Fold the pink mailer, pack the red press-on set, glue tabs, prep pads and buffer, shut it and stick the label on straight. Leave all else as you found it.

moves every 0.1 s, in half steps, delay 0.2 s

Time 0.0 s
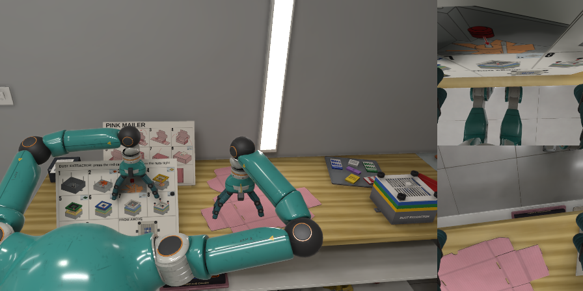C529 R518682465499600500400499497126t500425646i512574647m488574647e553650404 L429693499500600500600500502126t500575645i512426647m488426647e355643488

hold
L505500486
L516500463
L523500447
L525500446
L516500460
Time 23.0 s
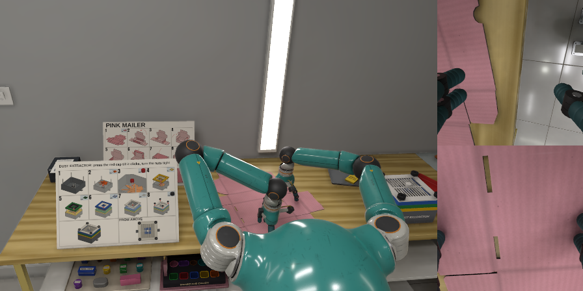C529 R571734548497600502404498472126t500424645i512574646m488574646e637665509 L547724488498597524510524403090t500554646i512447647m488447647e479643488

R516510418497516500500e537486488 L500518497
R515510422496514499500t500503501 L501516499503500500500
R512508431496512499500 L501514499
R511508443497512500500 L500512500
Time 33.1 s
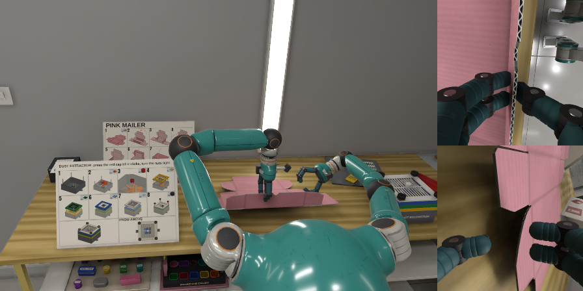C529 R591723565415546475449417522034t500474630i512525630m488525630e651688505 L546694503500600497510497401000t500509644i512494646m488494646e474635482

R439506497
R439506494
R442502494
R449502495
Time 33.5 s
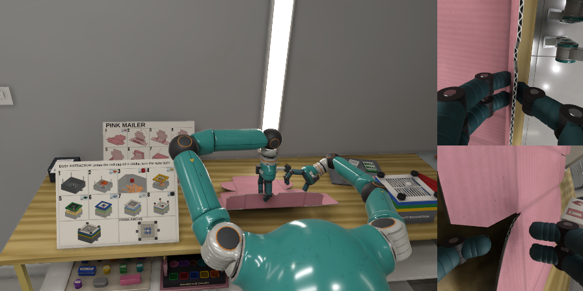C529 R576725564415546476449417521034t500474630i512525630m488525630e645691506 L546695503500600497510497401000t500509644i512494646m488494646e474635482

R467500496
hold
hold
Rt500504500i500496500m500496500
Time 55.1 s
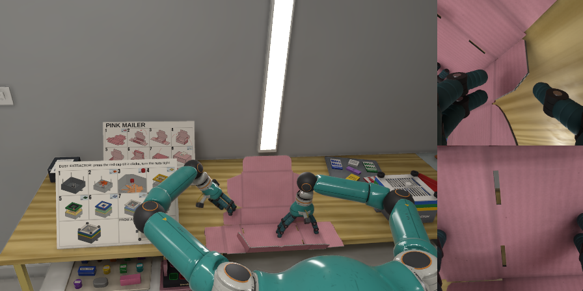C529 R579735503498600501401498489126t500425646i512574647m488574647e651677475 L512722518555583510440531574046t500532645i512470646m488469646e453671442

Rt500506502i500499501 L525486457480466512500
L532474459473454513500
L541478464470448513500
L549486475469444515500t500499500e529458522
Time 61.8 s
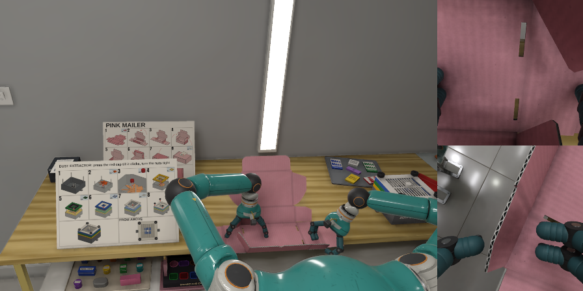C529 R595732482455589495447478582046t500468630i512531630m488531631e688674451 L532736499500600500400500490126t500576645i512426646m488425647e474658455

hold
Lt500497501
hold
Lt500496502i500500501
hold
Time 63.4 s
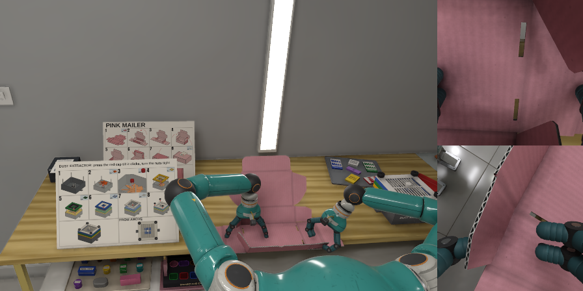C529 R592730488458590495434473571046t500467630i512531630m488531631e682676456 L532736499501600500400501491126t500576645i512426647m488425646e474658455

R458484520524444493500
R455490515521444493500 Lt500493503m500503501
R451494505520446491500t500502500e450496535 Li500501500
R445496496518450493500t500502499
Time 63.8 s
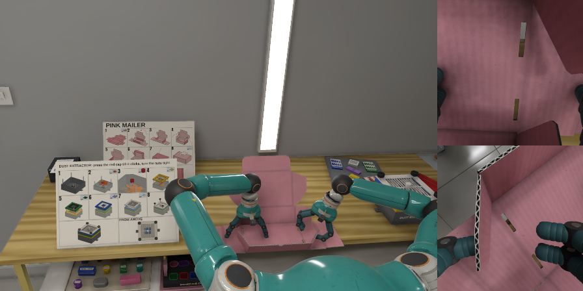C529 R584725493464593496411467532047t500467630i512531630m488531631e672677464 L532736499500600500400500491126t500576645i512426647m488425646e474658455

R443498484514460494500 Lt500492503
R445504474510470496500
R466500489 Lm500503501
R498492528500502500500
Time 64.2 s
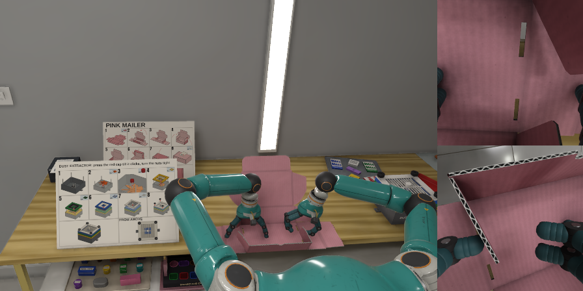C529 R574725491469595497405469499046t500468630i512531630m488531631e663676470 L532736499500600500400500491126t500576645i512426646m488426646e474658455

R526484556499506504500 Lt500492503
R543480565503496508500
R552480562511478514500 Lm500504502
R557482553521458518500t500500501 Lt500491503i500502501
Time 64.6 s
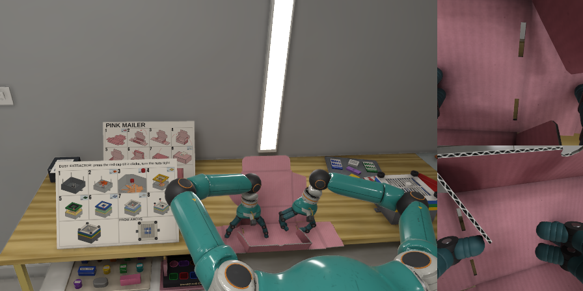C529 R573722497469595497405468493045t500468629i512531630m488531631e662676470 L532736499500600500400500491126t500576645i512425646m488425646e474658455

R560486547529446519500
R559488549530442521500 Lm500505502
R552496562530442518500t500499500
R539508577530446515500e500516500
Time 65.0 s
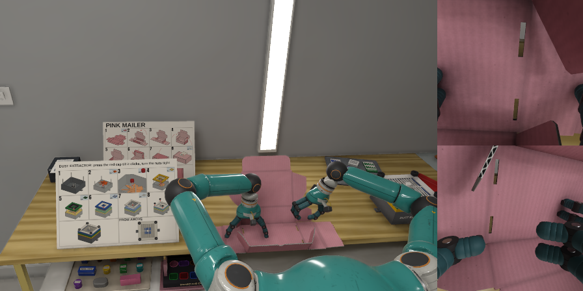C529 R585718508456590501418460458045t500469630i512531630m488531631e673678464 L532736499500600500400500491126t500576645i512425646m488425646e474658455

R528520583528448514500e479522513
R521526582528450511500e465526522 Li500503501
R506538556523464508500
R483554514511482503500 Lt500490503m500506502
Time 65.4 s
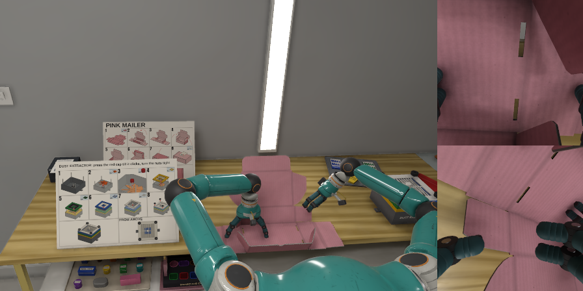C529 R593719522446584501443464426046t500468630i512531630m488531631e672681464 L532736499500600500400500491126t500576645i512425646m488425646e474658455

R477548492
R487526493
R497508500500500500500 Lt500490504
hold
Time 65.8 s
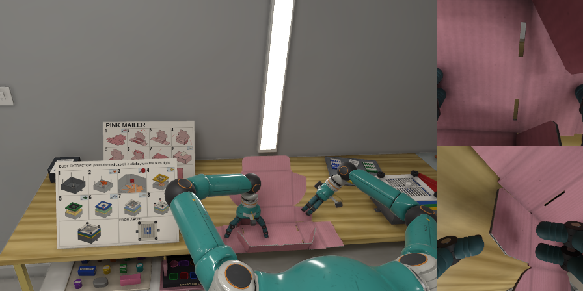C529 R591728528443582500458471414046t500468630i512531630m488531631e668687466 L532736499500600500400500491126t500576645i512425646m488425646e474658455

Lt500489504
R497504492500502500500 Li500503502
R490508473499504499500 Lt500489504
R487504462490516493500
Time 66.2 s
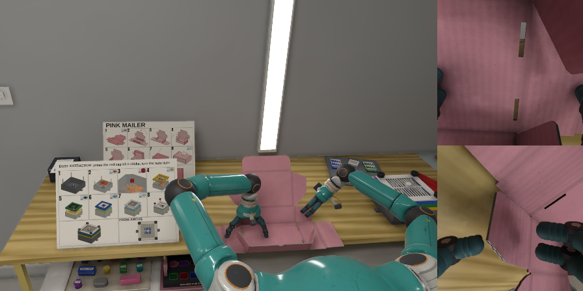C529 R590729527443582501458471414046t500468630i512531630m488531631e668688466 L532736499500600500400500491126t500576645i512425646m488425646e474658455

R484490459481534488500 Li500504502m500506503
R478480462476546482500e500464506 Lt500489505
R470480465474550481500t500501500e487462513 Lm500507503
R461486471476552482500 Li500504501
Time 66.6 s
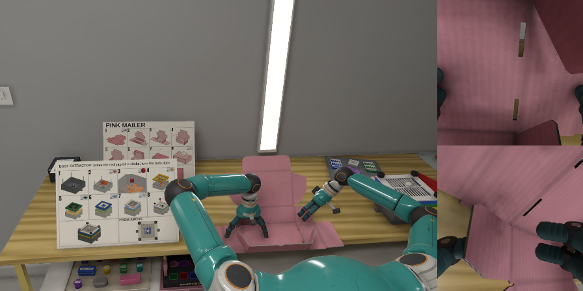C529 R588728519448586502442467426046t500467630i512531630m488531631e671686465 L532736499500600500400500491126t500576645i512426647m488425647e474658455

R454490478479552482500 Lt500488504
R449494487480550483500 Lm500506502
R442498497483546486500t500502500 Li500503501
R439502508489538489500
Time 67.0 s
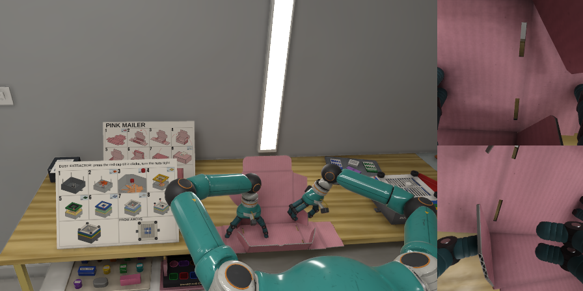C529 R579725512462593503415467460046t500467630i512531630m488531631e665680469 L532736499500600500400500490126t500575646i512426647m488426647e474658455

R441504518491530492500
R466494512
R506474491501498501500
R539458480503486506500t500497505i500508509m500508508 Lm500507502
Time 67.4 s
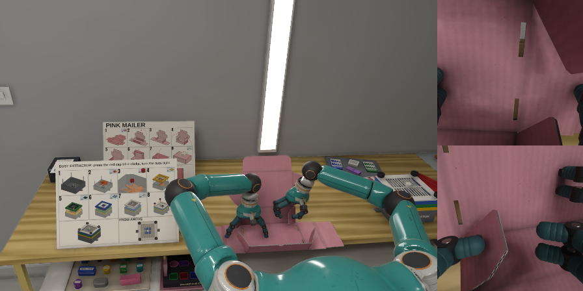C529 R567724514471596503405472486045t500468630i512531630m488531631e650678475 L532736499500600500400500490126t500575646i512426646m488426647e474658455

R556450482502482507500t500487514i500511515m500512514e563474475
R558466489492498509500t500476515i500517513m500518513 Lt500488503
R549492498472524512500t500474510i500524508m500524508
R542514505456542513500t500473503i500528503m500528503
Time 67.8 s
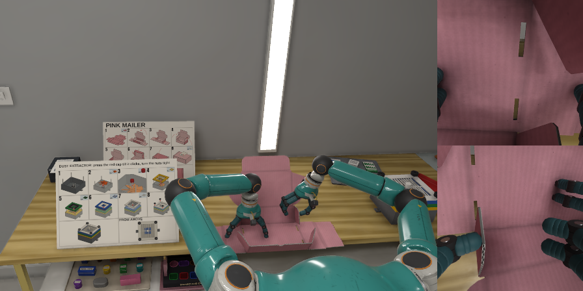C529 R577715510466594501408467480070t500456642i512543643m488544643e661674471 L532736499500600500400500491126t500575646i512426646m488426646e474658455

R540516508453550513500t500479500i500524501m500523501
R540518505453552513500t500486499m500514500 Lt500488504
R541518504453550513500
R541518504453550513500 Li500504502
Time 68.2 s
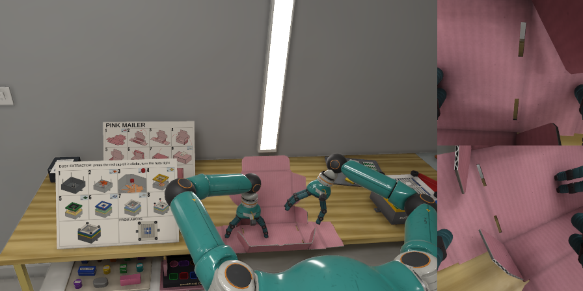C529 R586717510454587485413458525126t500427645i512573646m488573646e667678468 L532736499500600500400500491126t500575645i512426646m488426646e474658455

R541518504453550513500e534514477
R540518502453550513500
R540518502453550513500 Lt500488505
R540518502453550513500
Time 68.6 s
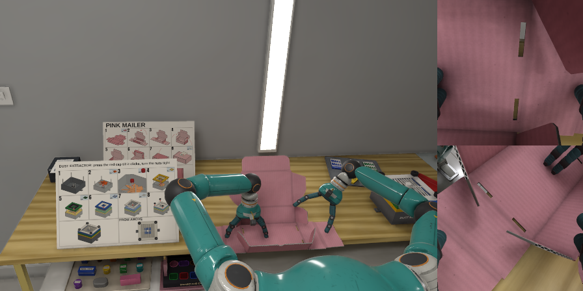C529 R595721510437574476435467568126t500425645i512574646m488574647e674682463 L532736499500600500400500491126t500575645i512426647m488426646e474658455

R540520502455550512500 Lm500507503
R535518501461546512500
R530514501468538510500
R518510501476524507500
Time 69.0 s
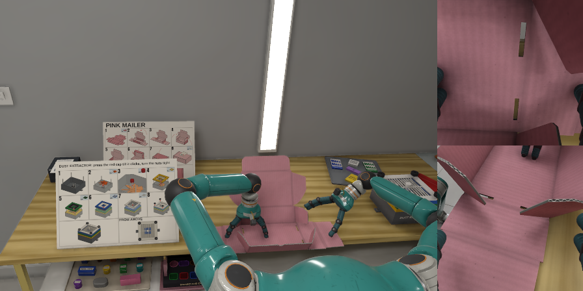C529 R603724511422560479467490594126t500425645i512574646m488574647e682686456 L532736499500600500400500491126t500575646i512426647m488426647e474658455

R509504503489510503500
Li500504501
hold
R499502501 Lt500488504
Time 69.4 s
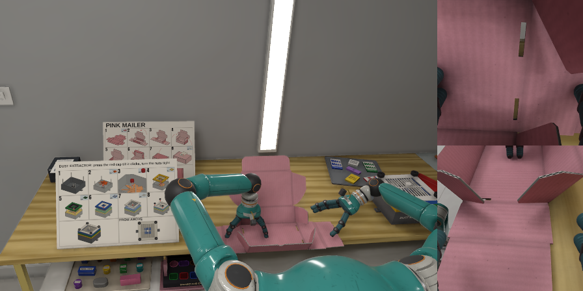C529 R606725511418555482478500598126t500425645i512574646m488574647e684686453 L532736499500600500400500491126t500575646i512426647m488426647e474658455

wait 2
R499504501
hold
Li500504502
hold
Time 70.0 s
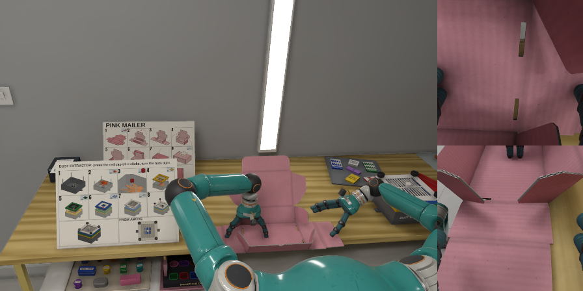C529 R605725511418555482478499598126t500425645i512574646m488574647e684686453 L532736499500600500400500491126t500575646i512426647m488426647e474658455

hold
Rt500498499i500502499m500501499
Rt500491496i500509496m500509496
Rt500482488i500519489m500519489 Lt500489503
Rt500477484i500524485m500524485 L499522499
Rt500481485i500520486m500520486
Rt500489490 Lm500507502
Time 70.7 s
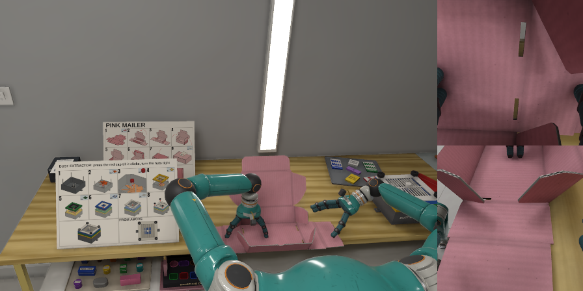C529 R605725511418555482478499598126t500413638i512586640m488586641e684686453 L532736499500600500400500491126t500575645i512426647m488426647e474658455

hold
Rm500502498
hold
R493514504497500509500
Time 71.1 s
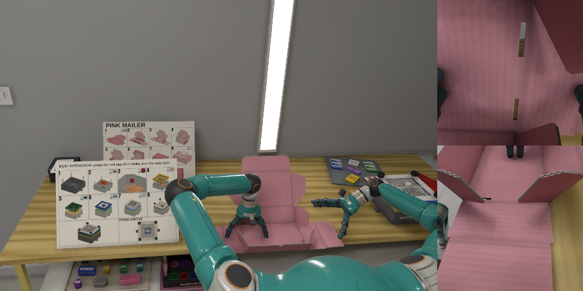C529 R605725511418555482478499598126t500399626i512601629m488601630e684686453 L532736499500600500400500491126t500575645i512426647m488426646e474658455

R482534510495498526500e482542507 Li500505502
R466542509493498530500e470560513 Lt500488505
R451532505495498520500e469558512 Lm500507503
R442518499497500511500
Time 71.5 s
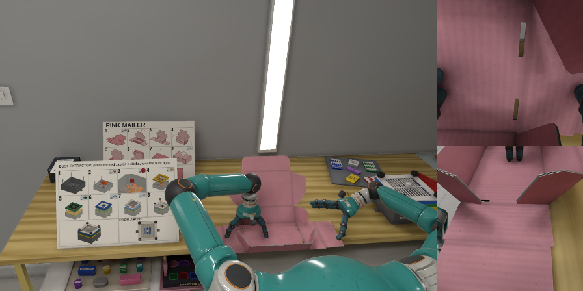C529 R603729512413545480477499597126t500398626i512602629m488602629e681694455 L532736499500600500400500491126t500575645i512426647m488426646e474658455

R441512495 Lt500488504
R439508494
R439506491
R455504484 Lt500489504
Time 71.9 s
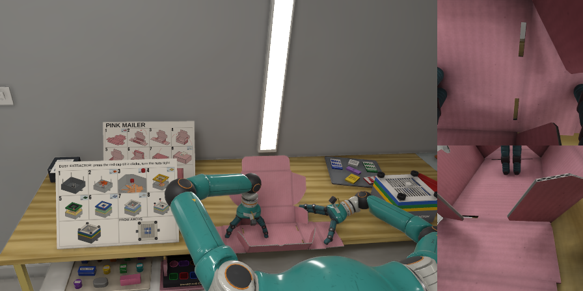C529 R590732511410538479477499597126t500398626i512602629m488602629e676701457 L532736499500600500400500491126t500575646i512426647m488426647e474658455

R477504472500502500500
R491502469500506500500
R491500477500512500500 Li500505501
R489502486500514500500
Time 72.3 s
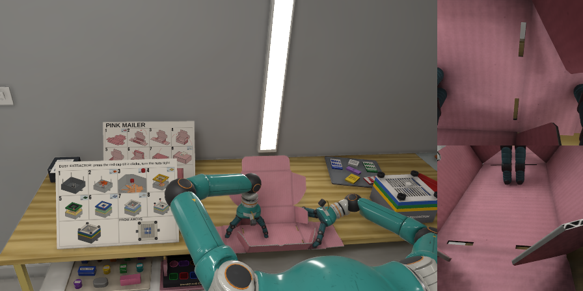C529 R582733506410538480478499598126t500398626i512602629m488602629e678702455 L532736499500600500400500491126t500575646i512426647m488426647e474658455

R486504495500516500500e517490488
R487502499497512500500t500508507m500490505 Lt500489504
R492498500499506501500t500512510m500487508 Li500504502
Rt500499500m500487508
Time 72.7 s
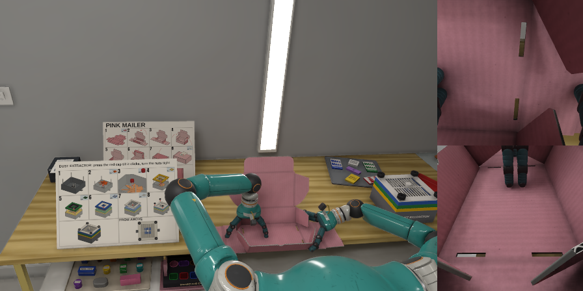C529 R580733504408538489488499599126t500398626i512602629m488602629e681700452 L532736499500600500400500491126t500575646i512426646m488426647e474658455

R494500503t500500499i500497502m500501500 Lt500490503
R494498503t500503501i500493505m500500501 Li500504502
Rt500503502i500496503m500503499
R496498501t500503503m500499500
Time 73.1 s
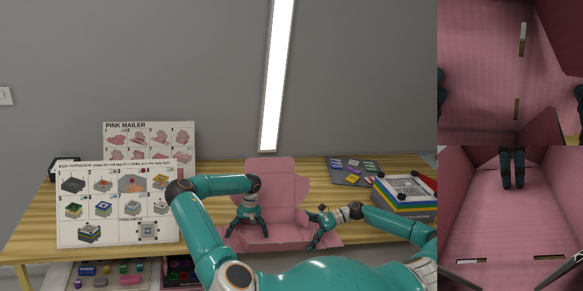C529 R579733503408537492491500600126t500401628i512601629m488591636e682700452 L532736499500600500400500491126t500575645i512426646m488426647e474658455

Lt500490504
Ri500498502 Lm500506502
Rt500505503i500495503m500498501
hold
